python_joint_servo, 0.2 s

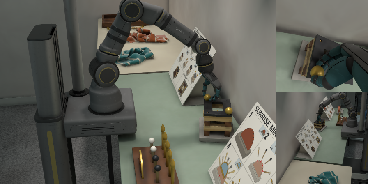R joints -16 20 -16 108 -9 41 49, 484 1 139, -25 23 -94, 71 -62 -34, 21, tips 12 22 104, 18 55 105, 3 56 105. Torso joints 555. Base. Camera 100 -1430 836, 6 91 -42, 100 -8 -3
arm.servo_j([-0.275, 0.351, -0.274, 1.876, -0.155, 0.708, 0.862])
arm.gripper.move(0.021)
arm.move_thumb(0.012, 0.022, 0.104)
arm.move_index(0.018, 0.055, 0.105)
arm.move_middle(0.003, 0.056, 0.105)
torso.move(0.555)
base.move(0.000, 0.000, 0.000)

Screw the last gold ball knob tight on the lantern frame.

arm.servo_j([-0.414, 0.412, -0.397, 1.810, -0.172, 0.878, 1.425])
arm.gripper.move(0.006)
arm.move_thumb(0.016, 0.043, 0.097)
arm.move_index(0.017, 0.043, 0.101)
arm.move_middle(0.004, 0.049, 0.103)
